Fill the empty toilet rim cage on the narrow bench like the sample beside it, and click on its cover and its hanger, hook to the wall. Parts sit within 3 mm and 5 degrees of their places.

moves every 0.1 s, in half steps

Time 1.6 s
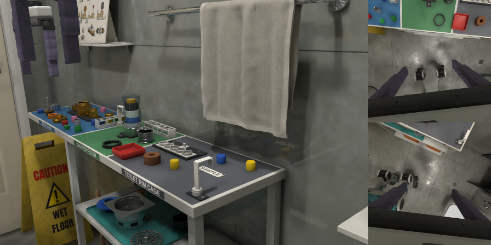C515 R440513406500600500578500438128e422458334 L399529495500600500579500438128e329470521

hold
B501500497
B504500490
B509500479
B513500468
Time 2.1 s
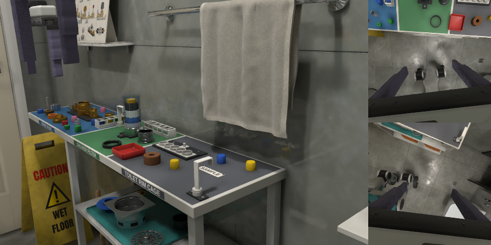C515 R441513403500600500575500434128e421458332 L404528493500600500576500435128e333470522

B517499459
R499500498 L502500499 B520499451
B524499443
L501500497 B526499436
B528498431
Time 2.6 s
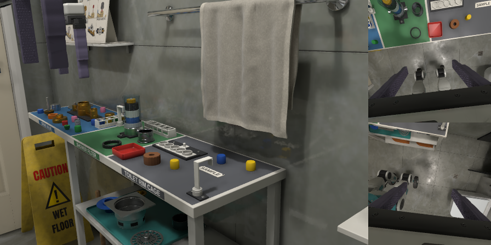C515 R444513387500600500560500420128e410458322 L428529483500600500560500420128e363470526

R501502497 B530498427
B531498424
R500500500 B532497423
B532497423
B531498424
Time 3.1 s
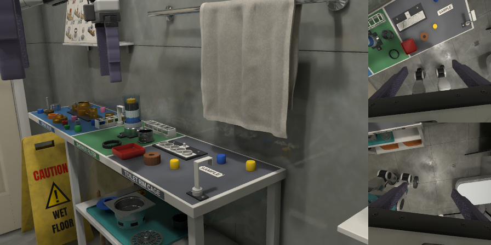C515 R444513364500600500533500406128e392458312 L456529461500600500534500406128e406470521

B529498427
B527498432
B525499438
B523499444
B520499452
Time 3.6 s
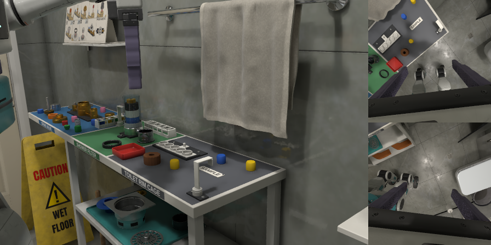C515 R438513346500600500510500400128e375458309 L473529437500600500510500400128e441470507

R500500500 B516499461
B512500471
L499500503 B508500480
R501500502 B504500491
L501500502
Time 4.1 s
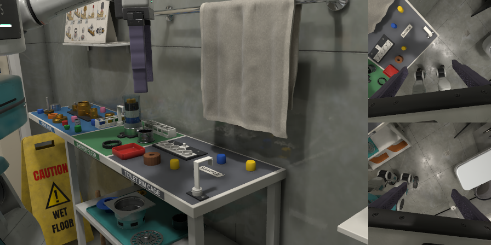C515 R435513340500600500501500400128e368458308 L478529428500600500502500400128e454470499

hold
hold
hold
L493504522500502500460
L485508549500506500460
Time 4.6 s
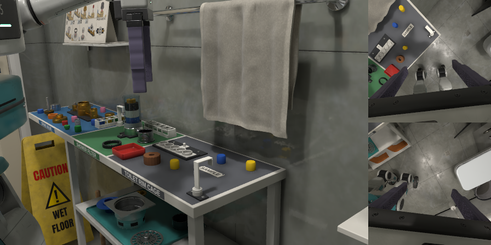C515 R435513340500600500501500400128e368458309 L477529432500600500501500400128e454470502

L475512574500510500460
L471516591500512500500
L467516598500514500500e478512603
L466516601502514499460e470510600
L466516601503512501460e462510596
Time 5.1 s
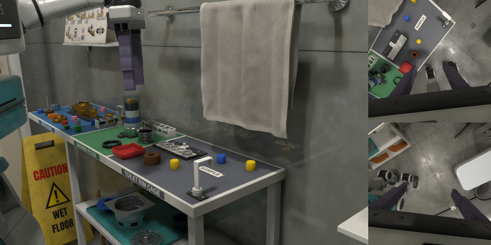C515 R435513341500600500501500400128e368458308 L468533458502600499488500401063e449473528

L466518601501512502475
L466518601501514502500
L466518601502514499500
L466516601502514499500
L466518601503512501500
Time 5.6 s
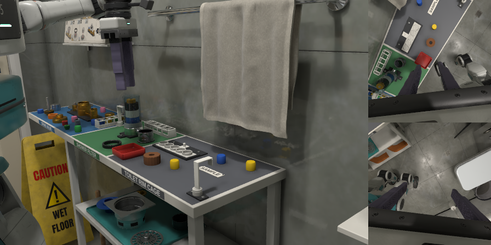C515 R435513341500600500501500400128e368458308 L458538486503600499476500403048e432480554

L465518599503512501500
L465518599500514500500
L465520599500514500500
L463520598502512499500
L462520596501512497500
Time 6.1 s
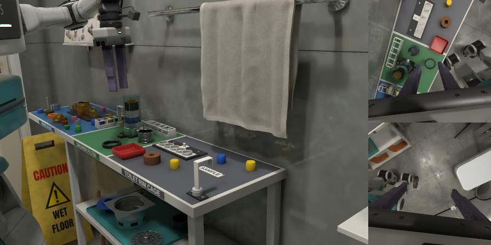C515 R435513341500600500501500400128e368458308 L448544513504600498464500407048e403488571

L460522597499514498500
L457526594499514498500
L455528590501512497500
L450532588501512497500e376520490
L447536585499514496500e376524479
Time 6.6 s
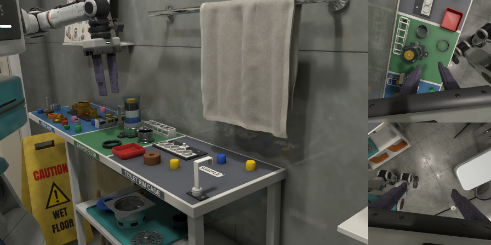C515 R435513341500600500501500400128e368458309 L434552538506600496452500412048e367493574

L446538581498514494500e383520468
L445542579498512494500e391514461
L444544577498512494500e402508456
L444544577498514494500e416510455
L449544580498514494500e435508461
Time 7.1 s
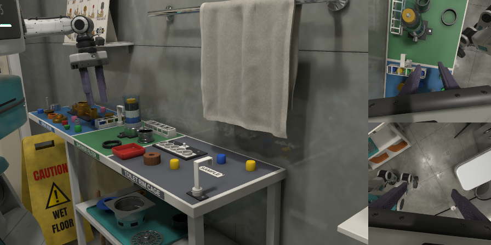C515 R435513341500600500501500400128e368458308 L419564560511599491442500419048e338497563

L454544580496512495500e454508469
L456542581496512495500e470508477
L464538578498512494500e484510487
L472528562499510496500e493510494
L482518541499508498500
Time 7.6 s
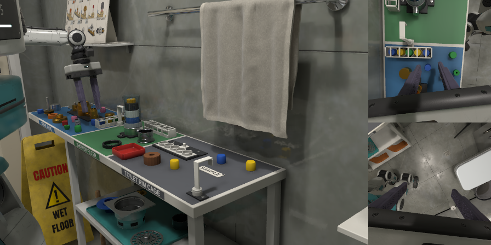C515 R435513341500600500501500400128e368458308 L408574579515598486434499425048e331500557

L492508523
hold
hold
hold
L504522499
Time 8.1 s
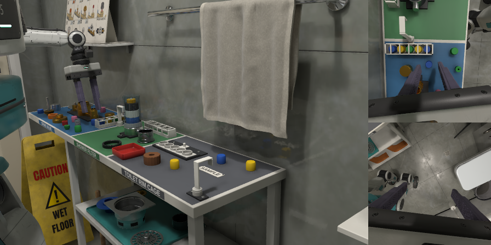C515 R435513341500600500501500400128e368458308 L408575581515598487433500426048e331500557

L507544497
L510548498
L508540499
L504522499
L500506500
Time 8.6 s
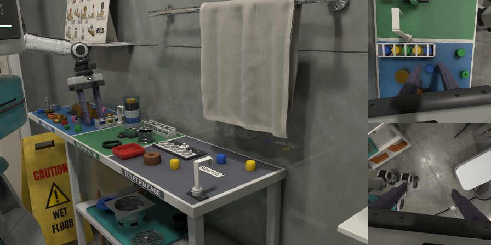C515 R435513341500600500501500400128e368458308 L410585581515598486433500426048e333501559

L500500500
hold
L500500500500500500472
hold
hold
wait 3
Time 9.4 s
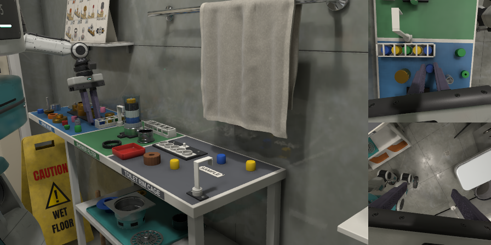C515 R435513341500600500501500400128e368458308 L410585581515598486433500426023e333501559

L500496500500500500495
L497476503e494500496
L496454501e488498492
L507444478e492494495
L522448451500502500500e497494499
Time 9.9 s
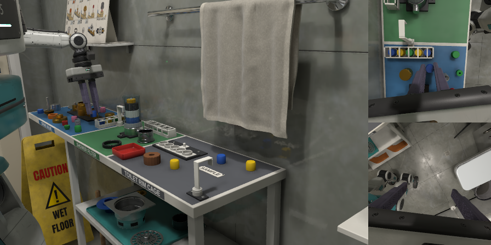C515 R435513341500600500502500400128e368458308 L411575578515598487433500426022e332500558

L536464426500504500500
L547478411500506500500
L552484407498506501500e535496525
L554484406498506501500e546502530
L556484407
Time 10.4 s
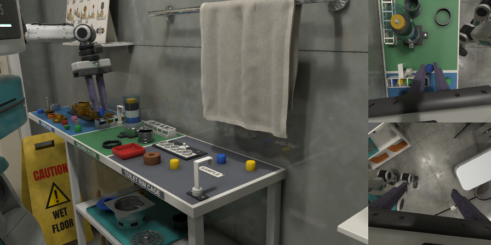C515 R435513341500600500501500400128e368458308 L424569553513598487429500430022e339499563

L557484409499504498500
L557484409497506499500
L560486410498506501500
L566492415500506500500
L572500421499504498500
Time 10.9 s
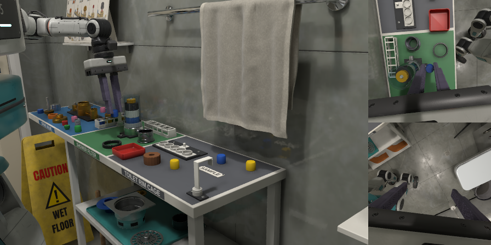C515 R435513341500600500501500400128e368458308 L442566529513598486425500433022e364495574

L580508429497504499500
L588512438497504499500
L591518446499504498500
Re498500501 L593522451499506498500e617486476
L593526458
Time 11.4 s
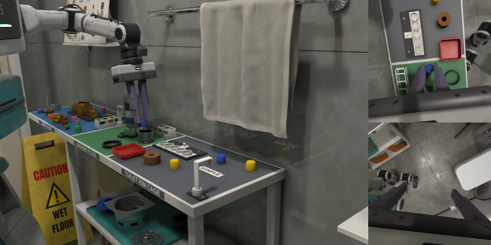C515 R435513341500600500501500400128e368458309 L467570513512598485423499437022e400491572

L589526464499504498500
L568524470
L544516481501502497500
L523506493
hold
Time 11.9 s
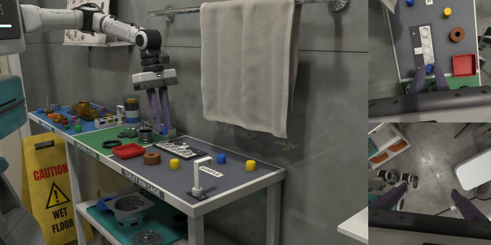C515 R435513341500600500501500400128e368458309 L481575507512598485421500438022e417491565

L501500502
hold
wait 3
L499500503
hold
hold
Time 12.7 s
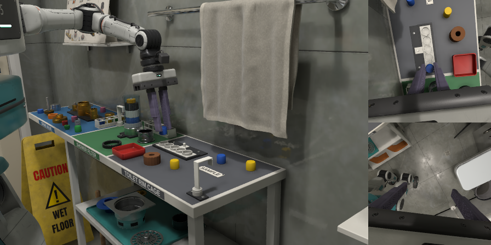C515 R435513341500600500501500400128e368458309 L480575508512598485421500438022e417491566

hold
L499516498
L499530498
L499532498
L499524498
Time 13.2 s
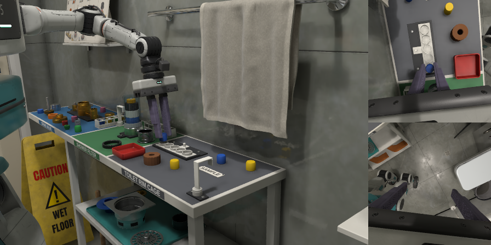C515 R435513341500600500501500400128e368458309 L480581508512598485421500438022e418493565

L500520500
L500516500
L500510500
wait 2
L500502500500500500512
hold
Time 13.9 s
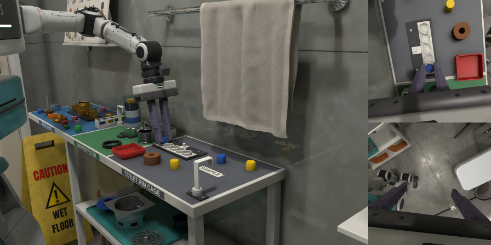C515 R435513341500600500501500400128e368458309 L480583507512598485421500438022e418494565

hold
hold
L500496500
L500476500
L502458495500500500514e499480503
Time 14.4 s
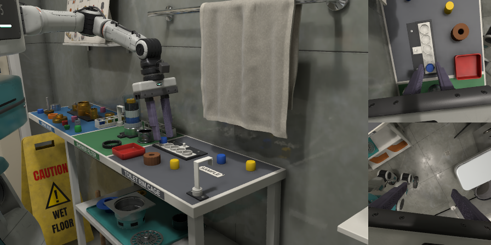C515 R435513341500600500501500400128e368458309 L480580507513598485421500438045e418493565

L508456471503498503500e524478484
L516464442507494506500e555480464
L518482420509492507500e576484443
L520498407510490509500
L519506405510488509500
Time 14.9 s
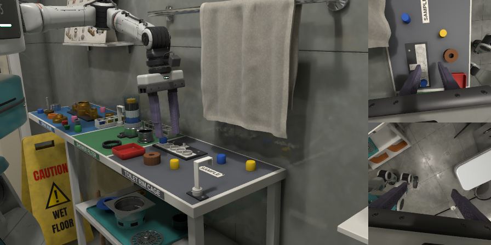C515 R435513341500600500501500400128e368457309 L485574488507599492426500433048e434488553

L516506404509488507500
L515504406507490508500
L514504413507490508500e552500411
L511504434506492504500e537500428
L507502457503496503500e522500451
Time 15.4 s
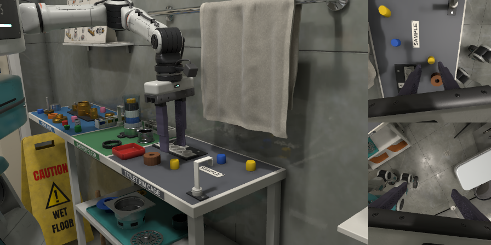C515 R435513340500600500501500400128e368457309 L489576466500600500432500426048e450489529

L503500480
L502500495
hold
hold
L500522500
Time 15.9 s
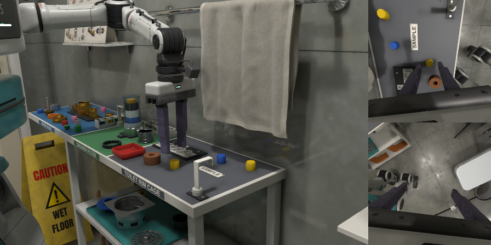C515 R435513341500600500501500400128e368457309 L489576464500600500433500426048e451489526

L500542500
L501546502
L500538500
L500522500
L500506500
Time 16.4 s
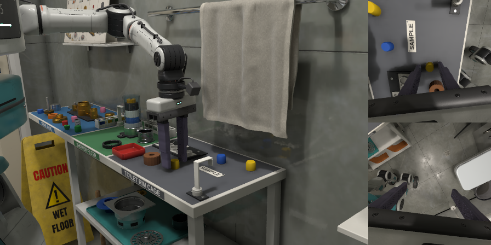C515 R435513341500600500501500400128e368457309 L489585465500600500432500426048e452495525

hold
hold
L500500500500500500472
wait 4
L500500500500500500495
hold
hold
L500498500
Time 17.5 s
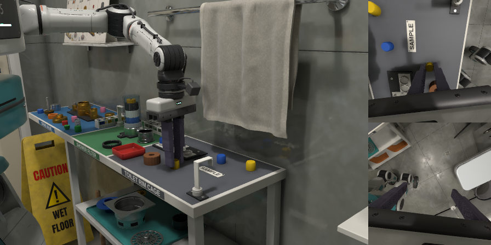C515 R435513341500600500501500400128e368457309 L489585465500600500433500426023e452495525

L500482500
L499462503
L498448518500502500500
L497448537500504500500e484464536
L492468563500508500500
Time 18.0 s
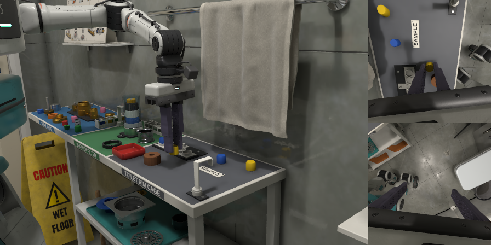C515 R435513341500600500501500400128e368458309 L489575469500600500431500427023e450489530

L489490583501510502500
L488500592501512502500
L489502594500512500500
L489504588500512500500
L488506580501510502500e459494548
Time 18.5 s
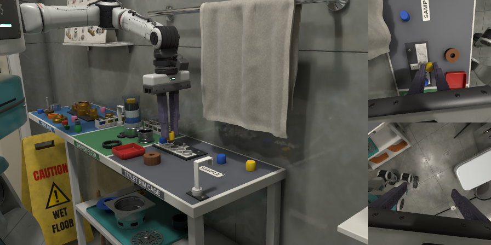C515 R435513341500600500501500400128e368458309 L485574493500600499424500435023e438489549

L491506561503508501500e470496533
L496504540e480500521
L498504518
hold
L500500500
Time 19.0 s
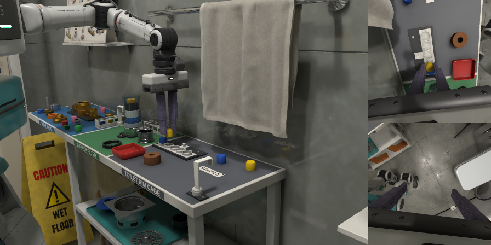C515 R435513341500600500501500400128e368458309 L484576503500600500422500438023e433488554

hold
L500502500
L500516500
L500530500
L500530500499502498500
L500524500
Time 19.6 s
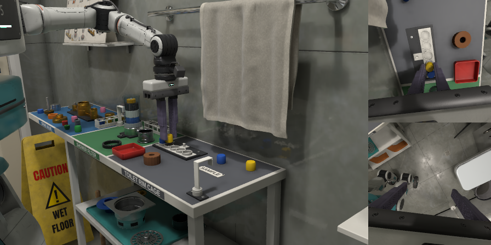C515 R435513341500600500501500400128e368458309 L484580503500600500421500438023e433490553

L498520501500500500500
L500516500
hold
L500502500
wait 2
L500502500500500500511
hold
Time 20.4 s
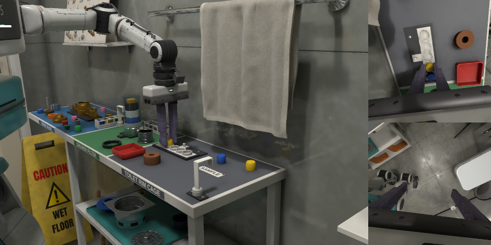C515 R435513341500600500501500400128e368458309 L484584503500600500421500439023e434492553

hold
hold
hold
hold
L500486500
L500464500
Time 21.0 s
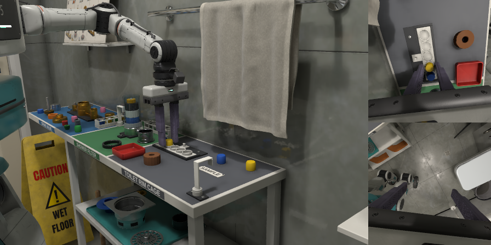C515 R435513341500600500501500400128e368458309 L484583503500600500421500439034e434492553

L485452506500502500514
L454454515497504499500
L429466527497506499500e437484552
L413484536497506499500e420492559
L408498540495506498500e408504557
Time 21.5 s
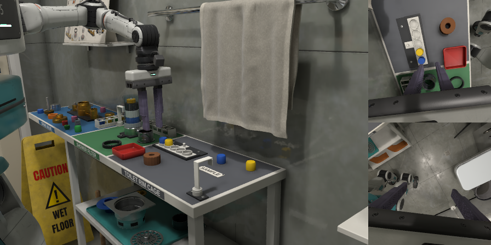C515 R435513341500600500501500400128e368458309 L470573508502600498419501442034e420488564

L405504543495508498500
L408508546495508498500
L410514550493506498500
L414516555493506498500
L421518561495508498500
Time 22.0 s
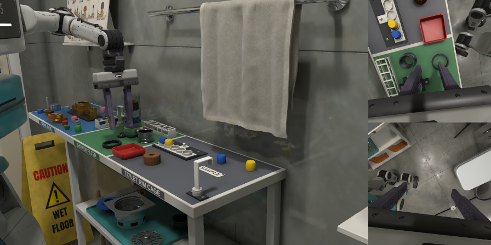C515 R435513341500600500501500400128e368457308 L444576521505600492415500447048e386493575

L425516567495506498500e355522496
L429510572495504498500
L430504574495504498500
L427500573496504500500
L424496570496504500500e386504450
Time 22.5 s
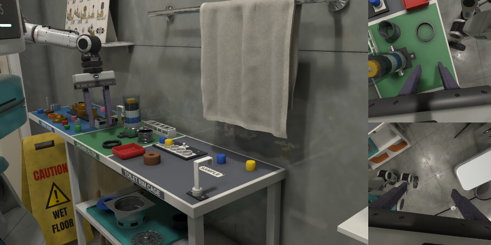C515 R435513341500600500501500400128e368458309 L424578540508599486413500451048e347497568

L422492569497502499500e399502443
L423490566497502499500e416500443
L423492562497502499500e429496444
L436492550e448496454
L454494537500502500500
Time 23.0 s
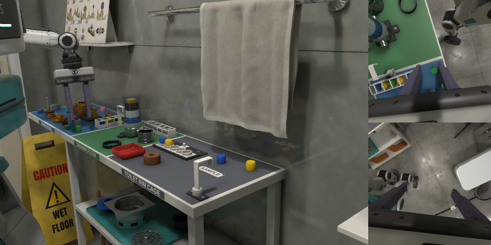C515 R435513341500600500501500400128e368457309 L403575557510598483412500453048e324497552

L474498523
L488500509
hold
L502500499500500500500
hold
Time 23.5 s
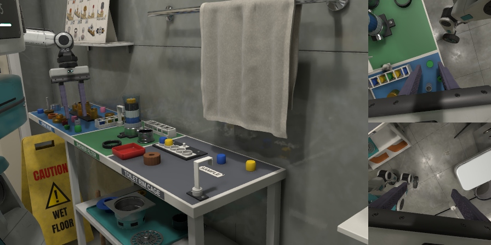C515 R435513341500600500501500400128e368457308 L399575560509598483411500454048e322496550

L502512499
L502532495
L503542492
L502542493e511486513
L500532496e514480514
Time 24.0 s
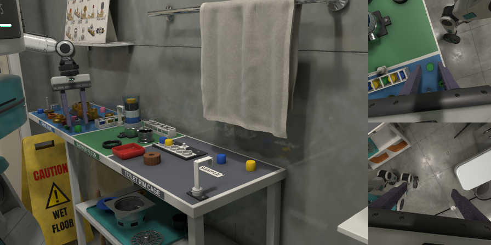C515 R435513341500600500501500400128e368458309 L400583559510598483411500454048e324495552

hold
L500502500
hold
hold
L500500500500500500472
hold
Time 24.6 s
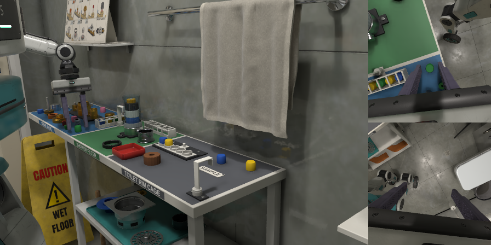C515 R435513341500600500501500400128e368458309 L400585558509598483411500453048e325494553

hold
hold
hold
hold
L499486503
L498464507500500500496
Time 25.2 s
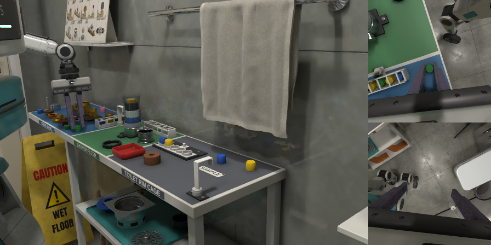C515 R435513341500600500501500400128e368458309 L400584559510598483411500453023e324494552

L509450496
L532448477498498501500e511500511
L556460457498496501500
L576482441
L583494432499496498500
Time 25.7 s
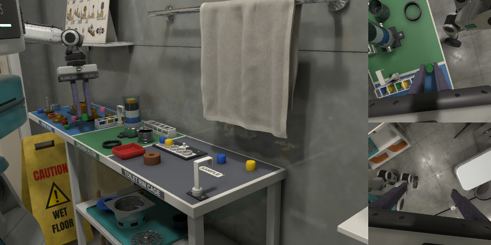C515 R435513341500600500501500400128e368457309 L411573551509598482412500452023e331493558

L587496430499494498500e583512554
L587496430497494499500
L584496429497494499500
L584496429499494498500
L584494429499494498500
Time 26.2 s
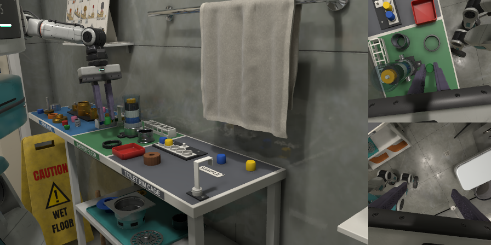C515 R435513341500600500501500400128e368457309 L435572531511598482415500447023e360494573

L585494431499494498500
L587496432499494498500
L589498436500494500500
L590500438500494500500
L593504441499494498500e618494472
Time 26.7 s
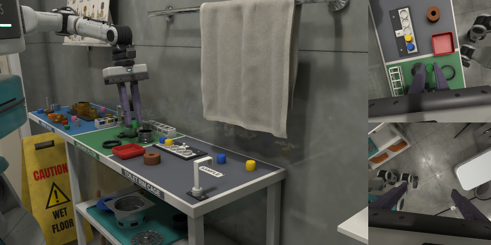C515 R435513341500600500502500400128e368457309 L460571513511598483418500442023e396493573

L594506442499496498500e612494463
L592510445500496500500e604498453
L589514446502496499500e596500448
L577514455502496499500e576500452
L557510470
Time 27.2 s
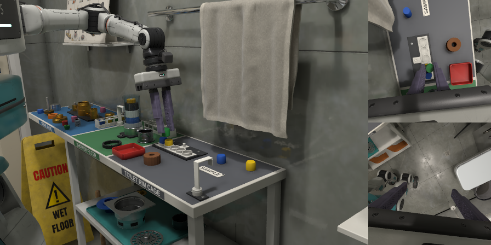C515 R435513341500600500501500400128e368458309 L485574499511598485421499439023e425492561

L532506483499498498500
L512502493
hold
hold
hold
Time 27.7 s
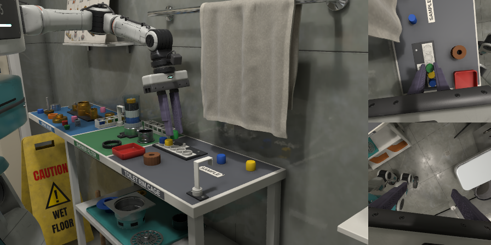C515 R435513341500600500501500400128e368458309 L489575496512598484421500438023e428492558

L498516501
L498530501
L500532500
L503524501
L500520500
